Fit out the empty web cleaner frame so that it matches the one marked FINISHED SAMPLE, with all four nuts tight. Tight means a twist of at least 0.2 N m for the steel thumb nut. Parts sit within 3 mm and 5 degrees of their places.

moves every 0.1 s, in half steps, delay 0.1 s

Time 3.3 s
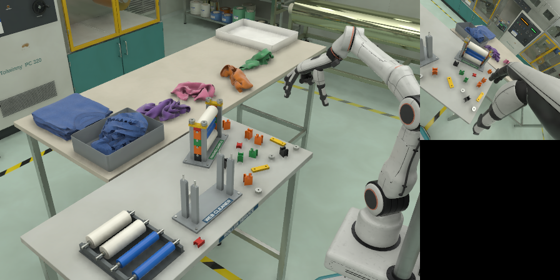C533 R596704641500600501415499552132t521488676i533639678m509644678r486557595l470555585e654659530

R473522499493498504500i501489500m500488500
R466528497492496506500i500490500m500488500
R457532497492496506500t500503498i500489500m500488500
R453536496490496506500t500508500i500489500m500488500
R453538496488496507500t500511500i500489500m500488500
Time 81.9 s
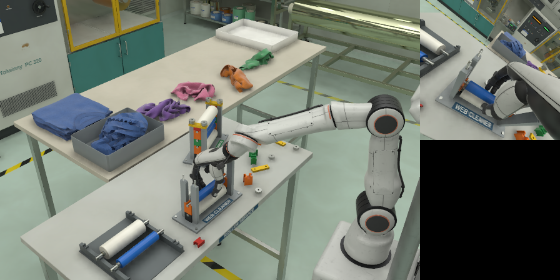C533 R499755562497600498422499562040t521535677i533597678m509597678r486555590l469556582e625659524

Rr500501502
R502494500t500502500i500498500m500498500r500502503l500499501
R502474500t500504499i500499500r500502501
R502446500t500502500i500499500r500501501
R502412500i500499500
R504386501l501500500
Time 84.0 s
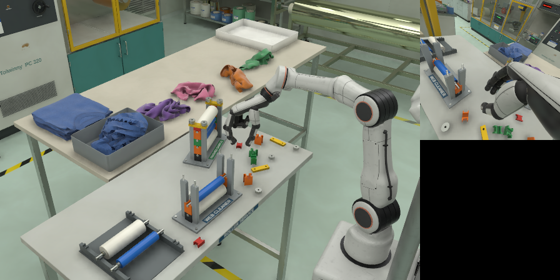C533 R533738615491595470403498524036t521538677i533595678m509595678r486557593l470555585e624662543

R558576589487480501500
R550566579489482501500
R540554562492486500500
R528538542494490499500
R518522525496494499500
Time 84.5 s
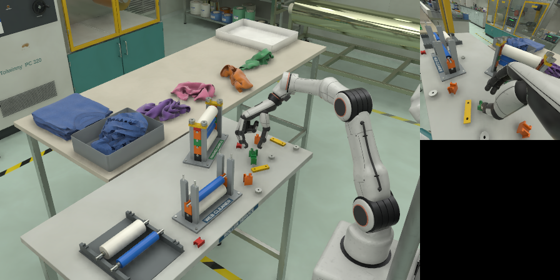C533 R547756637495591459400498507036t521538677i533595678m509595678r486557593l470555585e618676571

R510508511
R503502503
hold
hold
hold
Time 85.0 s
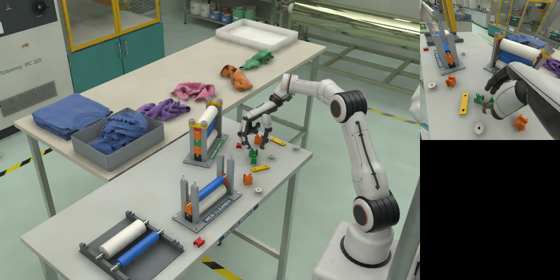C533 R549760641496590457400498505036t521538677i533595678m509595678r486557593l470555585e617680577

hold
R501498496
R500498494
hold
hold
hold
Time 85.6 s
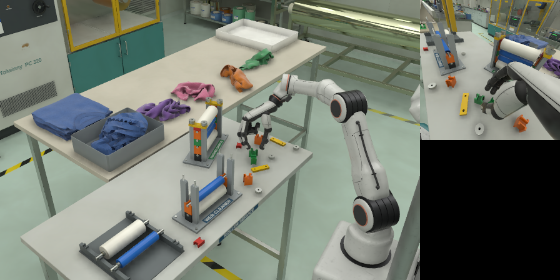C533 R549760640496590457400498505036t521538677i533595678m509595678r486557593l470555585e617680576

R498508485
R492522473500498498500
R493534469
R496538474t500503500i500498500m500497500
R499534479t500506500i500496500m500495500
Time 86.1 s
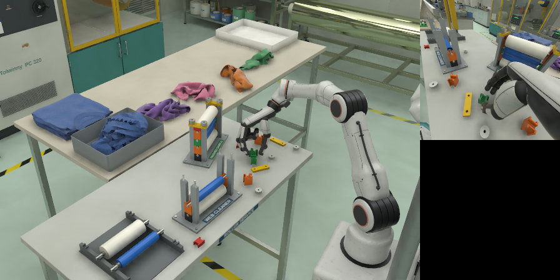C533 R548765635498590457400499504036t521538677i533595678m509595678r486557593l470555585e616679574

R500524484i500496500m500495500
R501510490t500505500i500496500m500495500
Rt500505500i500496500m500495500
Rt500505500i500495500m500495500
Rt500502500i500495500m500499500
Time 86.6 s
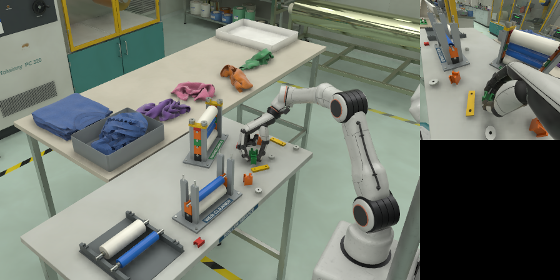C533 R548770633497590457400499504021t522545677i533589678m509587678r486557593l470555585e616678574

Ri501500500m500499499
Rt500511497i500497499m500495498r500500498l500500499
Rt501521493i499493497m500490496r500500496l501500496
Rt502526491i498488496m499487495r500500496
R500496498500502500500r500500496l501501496
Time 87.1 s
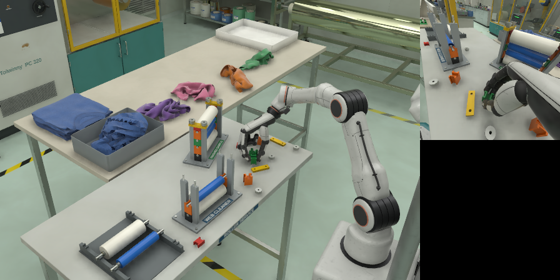C533 R548770633497590457400499504018t522548676i534587678m509587678r486557591l470555582e616678574

R499476496500506500500i498488496m499486494r500500496l501501496
R497454489500512500500r500500496
R489442472500532500500r499501496l500501497
R478442455500550500500r499501496l500501497
R477442446500560500500
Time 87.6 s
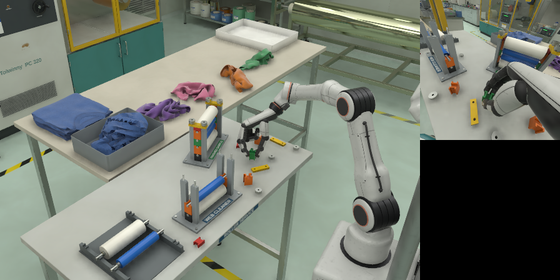C533 R545761629490590457402500522017t522548676i534587678m509586678r486557585l470557577e619672566

R475444444500562500500r500501497l500501497
R477446446500560502500
R478450451502554500500
R478456455502548500500r499502498l500501499
R481462460502542500500
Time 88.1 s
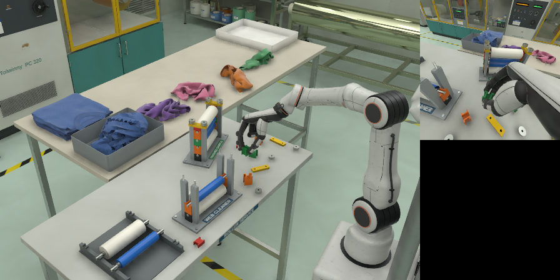C533 R538747616469589468428500569017t522548676i534587678m509586678r486558581l469558573e630659534

R484468465500538498500
R485468469500534498500r500502499
R486472474500528500500
R488476476500524500500
R489478479500524500500
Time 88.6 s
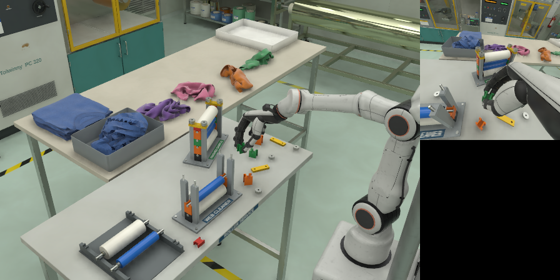C533 R533739608460589479454500589017t522548676i534587678m509586678r486561579l469559573e640658517

R489480479500522500500
R489480479500522500500
R489478479500522500500
R489480479500522500500
R489480479500522500500
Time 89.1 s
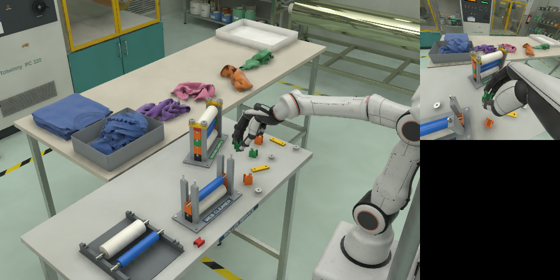C533 R530734603456589489474500597017t522548676i534587678m509586678r486561579l469559573e646659513

R488478476499526498500
R484474473499530498500
R481468468500534500500
R478464463500540500500
R476460459498548500500
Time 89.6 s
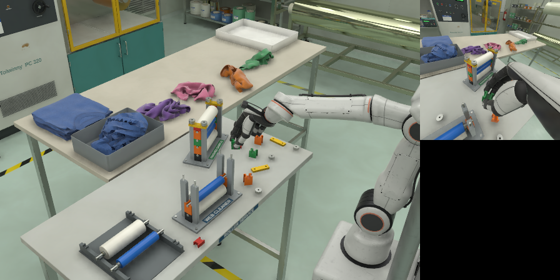C533 R526727596455589501502500600017t522548676i534587678m509586678r486561579l469559573e650659514

R470462455499550498500
R469470451499552498500
R468482448498554500500
R470504455498550500500
R476524463499540498500
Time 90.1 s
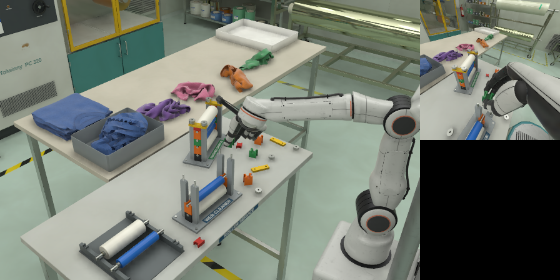C533 R519718585460589523549500587017t522548676i534587678m509586678r486561579l469559573e636658522

R487534478497524497500
R496534491496510499500
R502522500
R504508501
hold
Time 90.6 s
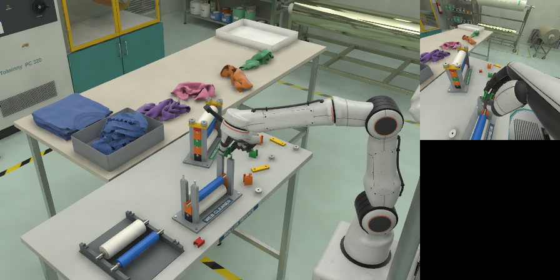C533 R516725581465589528562500578017t522548676i534587678m509586678r486561579l469559573e623659523

hold
R502500500t503524492i498487496
hold
hold
R503502503
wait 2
